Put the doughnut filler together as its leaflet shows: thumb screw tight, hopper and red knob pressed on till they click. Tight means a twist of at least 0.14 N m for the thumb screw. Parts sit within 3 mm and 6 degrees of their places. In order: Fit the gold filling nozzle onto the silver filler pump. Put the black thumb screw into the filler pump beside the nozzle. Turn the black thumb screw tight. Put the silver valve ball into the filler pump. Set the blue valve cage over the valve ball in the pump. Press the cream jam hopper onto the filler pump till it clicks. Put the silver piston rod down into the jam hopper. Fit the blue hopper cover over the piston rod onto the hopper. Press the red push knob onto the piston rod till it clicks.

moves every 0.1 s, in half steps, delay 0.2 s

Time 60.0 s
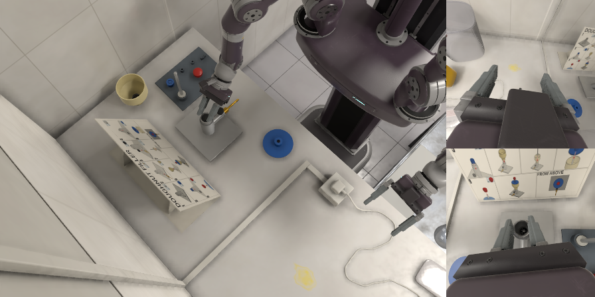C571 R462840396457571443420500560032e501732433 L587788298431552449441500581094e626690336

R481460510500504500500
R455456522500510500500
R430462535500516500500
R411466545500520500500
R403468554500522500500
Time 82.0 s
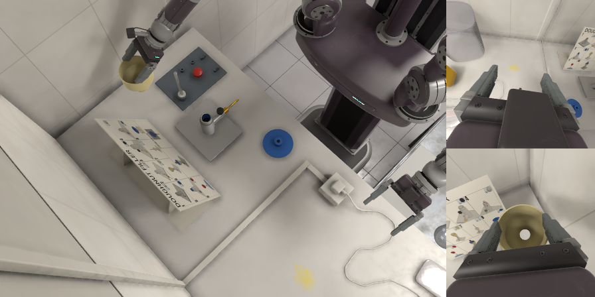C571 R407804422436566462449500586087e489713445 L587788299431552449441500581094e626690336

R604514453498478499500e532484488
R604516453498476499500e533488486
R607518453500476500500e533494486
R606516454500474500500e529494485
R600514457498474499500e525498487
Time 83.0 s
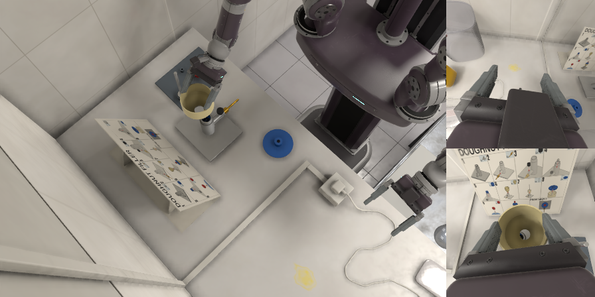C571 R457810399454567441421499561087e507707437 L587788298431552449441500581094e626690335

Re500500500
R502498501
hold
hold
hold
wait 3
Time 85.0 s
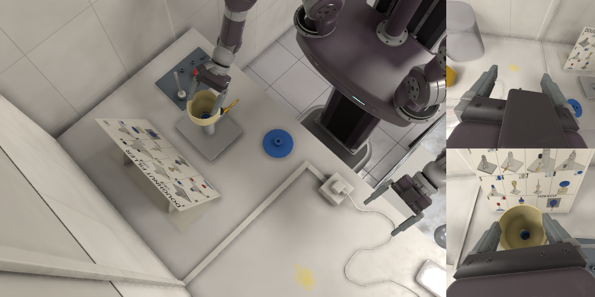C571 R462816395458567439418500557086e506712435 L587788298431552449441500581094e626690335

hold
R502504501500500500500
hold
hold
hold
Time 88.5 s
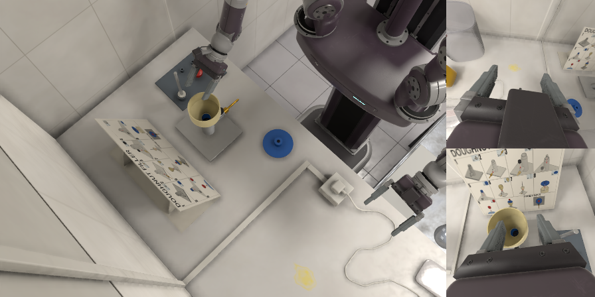C571 R456811409449566445427500568060e507707442 L587788298431552449441500581094e626690335

R461518593500528500500
R467528580502524501500
R476538561502520501500
R487544536
R495542515
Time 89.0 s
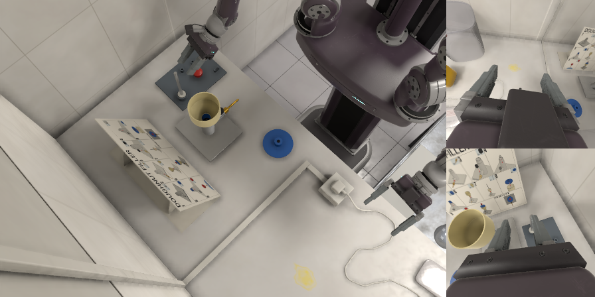C571 R446815433437565458445501583046e504712454 L587788299431552449441500581094e626690335

R499526504
R502508501500502500500
hold
hold
R492514493503500500490
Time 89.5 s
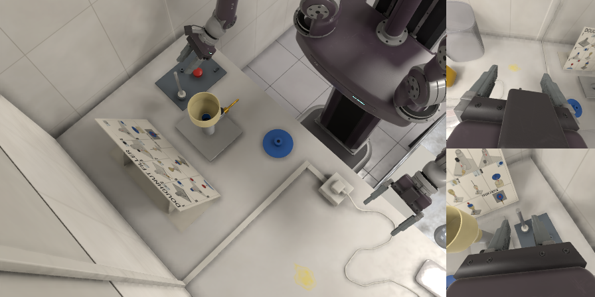C571 R444823438435565461449501586046e501720456 L587788299431552449441500581094e626690335

R483528486
R476536482
R472538484
R475532486
R484522488
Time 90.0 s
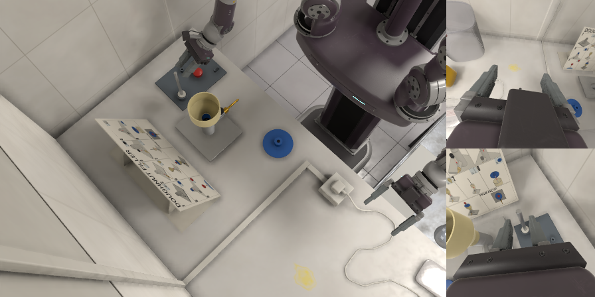C571 R441828435435566462449500586036e499725454 L587788299431552449441500581094e626690335

R491508495
R498500499
hold
R503500500500502500464
hold
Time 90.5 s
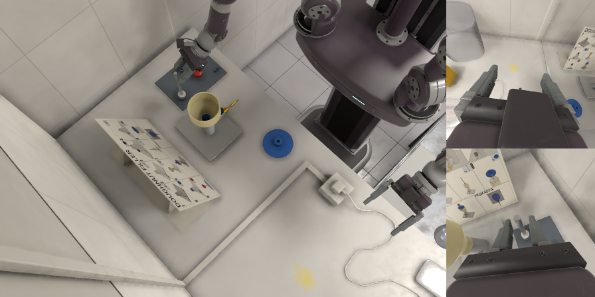C571 R436834433435566462449500586036e496730452 L587788299431552449441500581094e626690335

R502498501
hold
hold
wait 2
R500478500
R500458500
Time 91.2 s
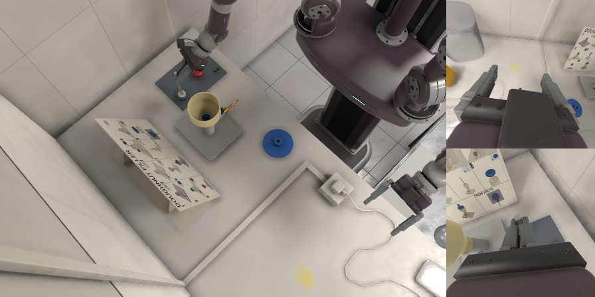C571 R437834433435566462450500587011e496730452 L587788299431552449441500581094e626690335

R503436500499496502500
R508424499499492502500
R518412497500486500500
R530404496500480500500
R536402495499476502500
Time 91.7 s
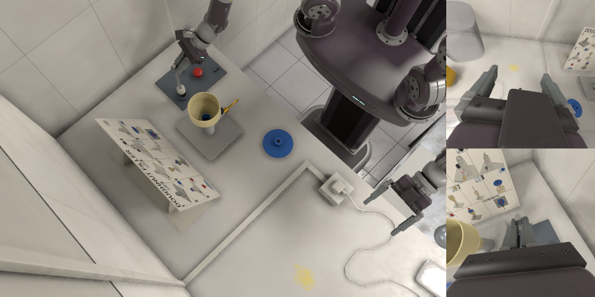C571 R438820433436566460447500585011e499720452 L587788298431552449441500581094e626690335

R541404496499472502500
R541404496499472502500
R541406496498474499500
R538414496498476499500
R535422496500480500500
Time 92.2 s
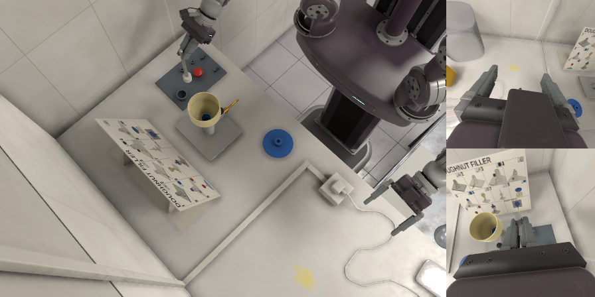C571 R448794432446566448430499572011e509697455 L587788299431552449441500581094e626690335

R528436498499484502500
R521452497497488500500
R511474499
R503490500500498500500
hold
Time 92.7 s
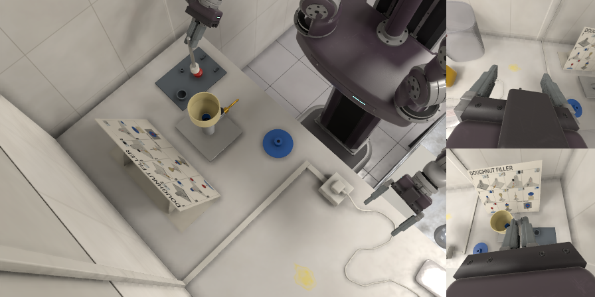C571 R456778431454566440421500561011e519684454 L587788299431552449441500581094e626690335

hold
R506498481
R511498460
R516498439e505490473 Le499500502
R517498425
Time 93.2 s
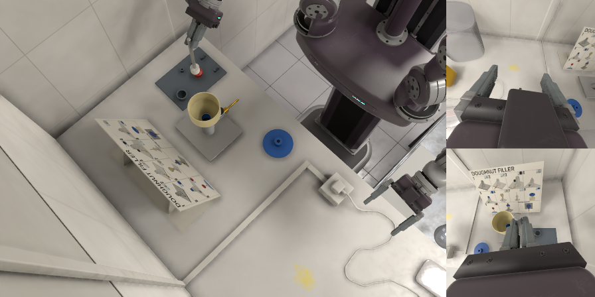C571 R456778428454566441421500561011e520683453 L587788299431552449441500581094e626690335

R521498412
R523502406
R524510412
R520526425e492514464 Le499500502
R512558455
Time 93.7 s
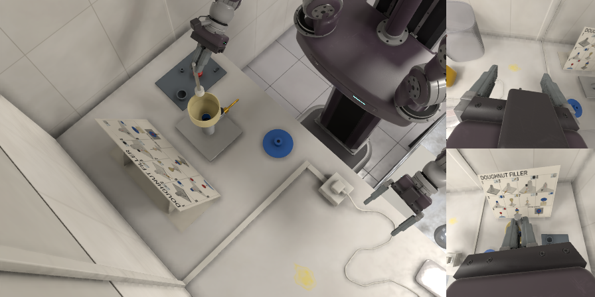C571 R461778406454566441421500561011e524682444 L587788298431552449441500581094e626690336

R505588485500500500500
R502600501
R502598504
R502586504
R502570504
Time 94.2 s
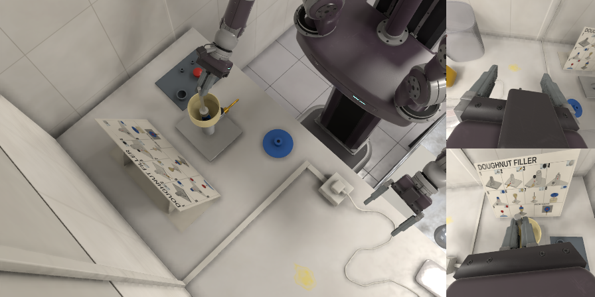C571 R463795397454566440420500561011e515694438 L587788298431552449441500581094e626690336

R502552504
R502538504
R502520504
hold
hold
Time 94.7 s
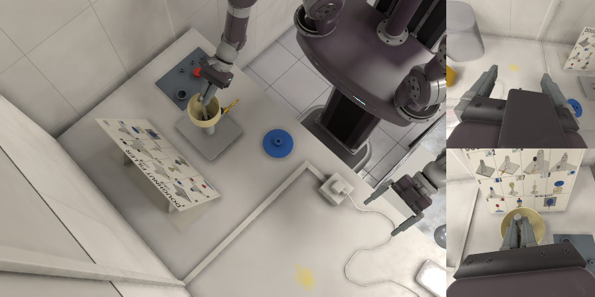C571 R463813397454566440421500561011e507709436 L587788298431552449441500581094e626690336

hold
R500498503502500501529
hold
hold
R502500501501500498500
hold
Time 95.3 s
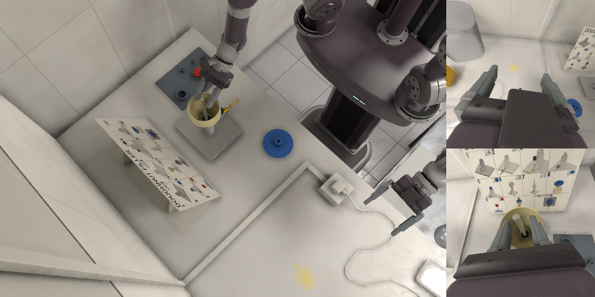C571 R463814398454565440421500561040e507709436 L587788298431552449441500581094e626690336

hold
hold
R508480509
R514460517
R523442520500498500500
R534440516500490500500
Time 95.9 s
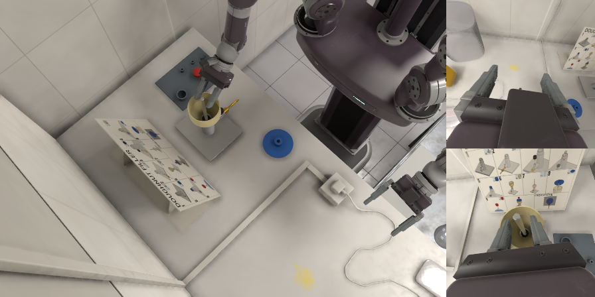C571 R463813398454566441421500561040e508708437 L587788298431552449441500581094e626690336

R558478516500482500500
R582528513501476498500
R589558511501470498500
R587566509501468498500
R582568503501466498500
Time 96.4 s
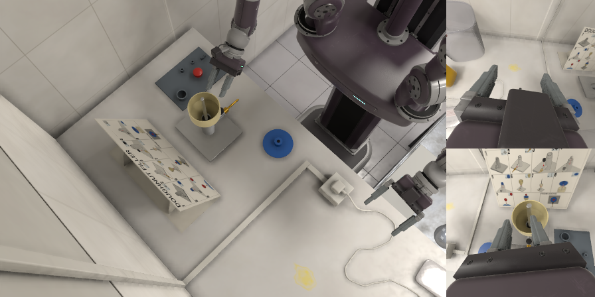C571 R476806403461567437414499552040e514700441 L587788298431552449441500581094e626690336

R581566496501464498500e465562510
R573560489501462498500e458558503
R564556487501462498508e466554494 Le501500496
R557550483501464498500
R555548479501464498500
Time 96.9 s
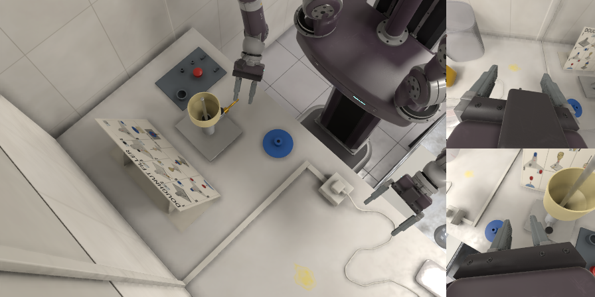C571 R497824402483568429402499522040e505716445 L587788299431552449441500581094e626690336

R552546476503464500500
R548542475503464500500
R545540473502464501500
R543540471502464501500
R545542470503464500500
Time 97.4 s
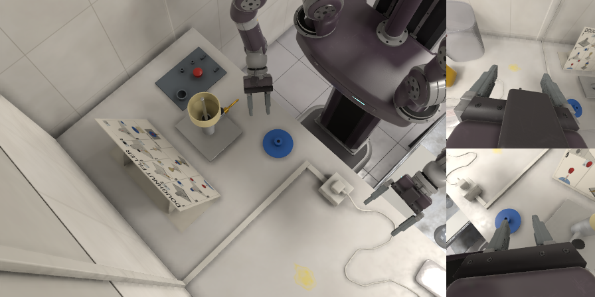C571 R511837396508569428401500488048e501729438 L587788298431552449441500581094e626690335

R543542469503464500500
R543542469500464500500
R543542469500464500500
R538538472502468501500
R531532477502476501500
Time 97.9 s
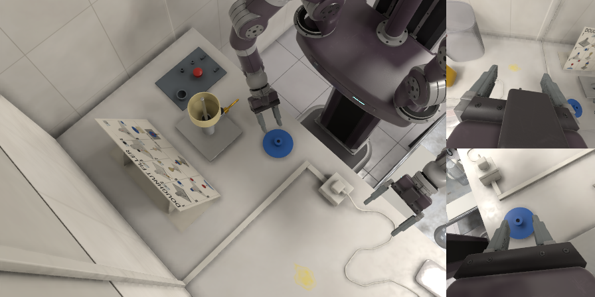C571 R523849387532570436410500456048e501740424 L587788298431552449441500581094e626690335

R519518487500486500500
hold
hold
hold
hold
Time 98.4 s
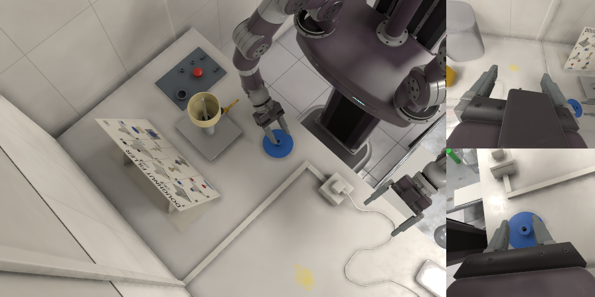C571 R530856382543571444420500439048e503747414 L587788298431552449441500581094e626690335

hold
R500514497
R498530493499502502500
R500542494
R498544499
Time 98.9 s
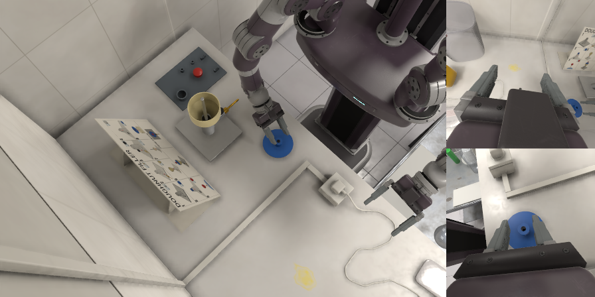C571 R530858381543571444420500440048e503748414 L587788298431552449441500581094e626690335

R499538502
R500528503
R502514501
hold
hold
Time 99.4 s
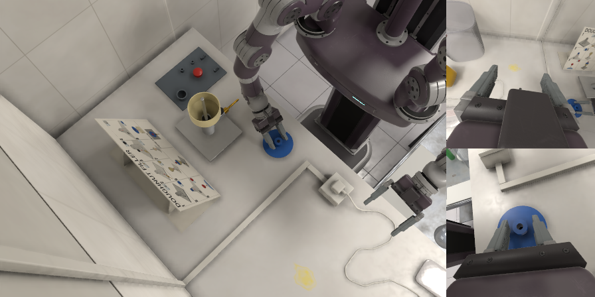C571 R529868380542570443420500440048e504758414 L587788298431552449441500581094e626690335

R500498503500500500460
R500498503500500500460
R500500503500500500467
hold
hold
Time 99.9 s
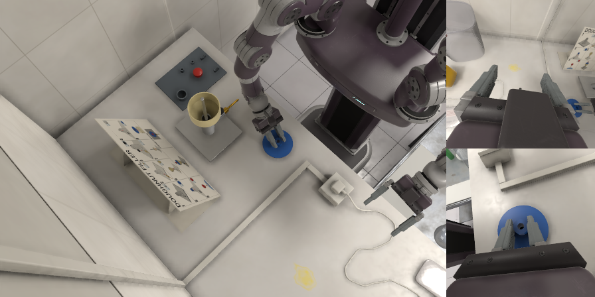C571 R529868380542571443420499440029e504759414 L587788298431552449441500581094e626690335

hold
R500478500500502500500
R496456499500506500500
R480438499500516500500
R467428498498526499500
R457422495498532499500
R453422493498536499500
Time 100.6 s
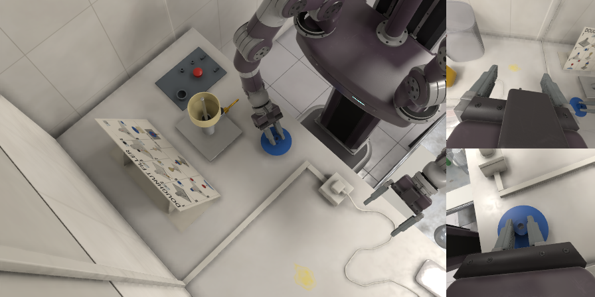C571 R526858380536571440415499447029e504751415 L587788298431552449441500581094e626690335

R451424495498536499500
R450426496498536499500
R450428499500538500500
R453428502500538500500
R455428506498536499500
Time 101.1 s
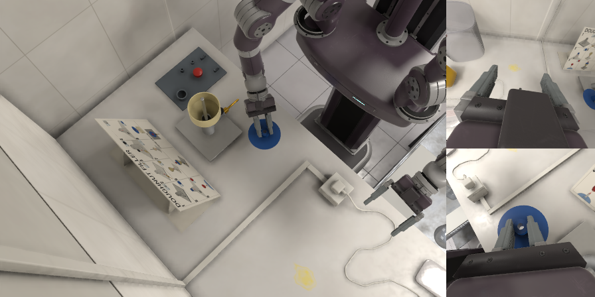C571 R514838379515571431403499477029e505731420 L587788298431552449441500581094e626690335

R455430509498536499500
R457430513500538500500
R459430517500538500500
R459430520500536500500
R461430524498536499500
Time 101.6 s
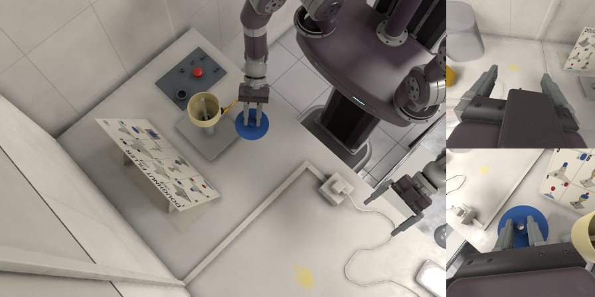C571 R502820382491571430401499511029e511712425 L587788298431552449441500581094e626690335

R462430528498538499500e535436520 Le499500502
R463430531500538500500
R463430534500538500500
R464432538500538500500
R463438539500538500500
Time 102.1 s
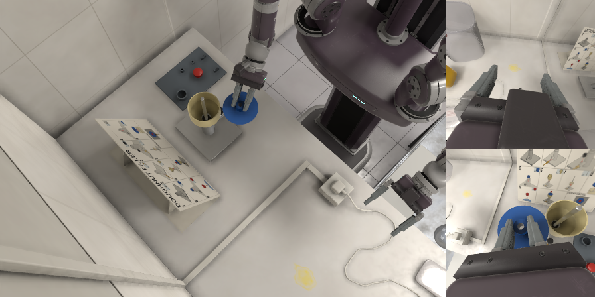C571 R492801389469571436410500544029e521695431 L587788298431552449441500581094e626690335

R463450539500536500500
R474488527502526501500
R485522514502516501500
R493524505499510502500
R497508503
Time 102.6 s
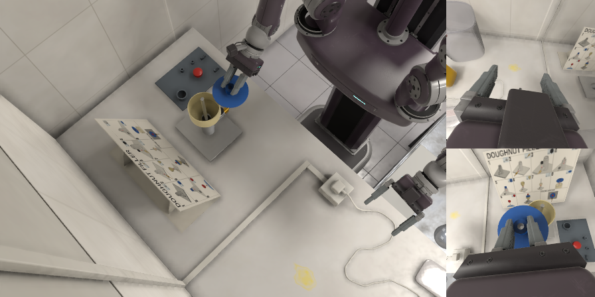C571 R485792397452571448426500567029e530684436 L587788299431552449441500581094e626690336

R500500503500500500500
hold
hold
hold
hold
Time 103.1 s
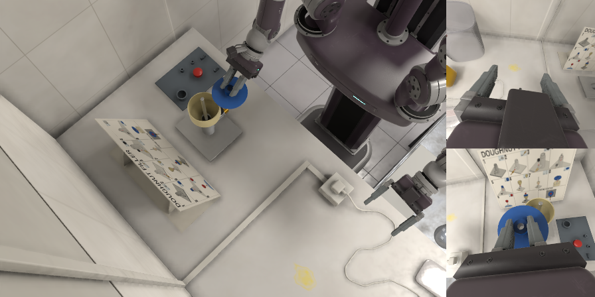C571 R484794398451570449428500569029e529687435 L587788298431552449441500581094e626690336

R497498500
hold
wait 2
R479500500e481504497
R454500498e467506495
R437502496e461508496
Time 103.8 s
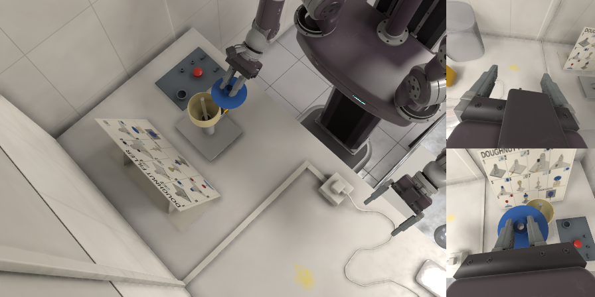C571 R484794398451570449428500569029e528687435 L587788298431552449441500581094e626690336

R430500495e463510497
R435498496e466510500
R446498498e470510498
R460504500e474512499
R476512500e477516496
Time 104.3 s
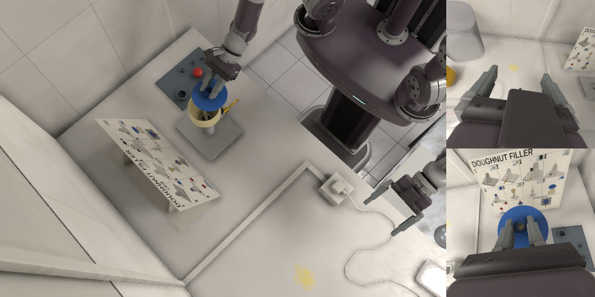C571 R467794396451570448428500569029e519689434 L587788298431552449441500581094e626690335

R489518501
R496522502
R500532503
R502542501
R502552501
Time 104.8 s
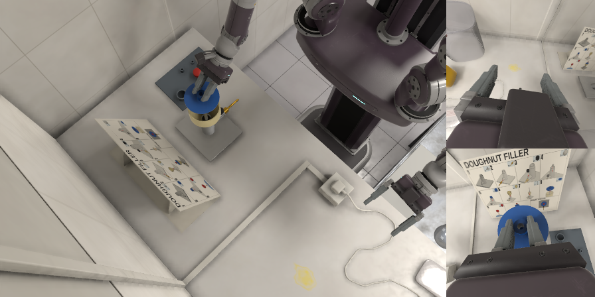C571 R462799396451570449428500569029e513693433 L587788298431552449441500581094e626690335

R502558501
R502552501
R502540501
R503520503
hold
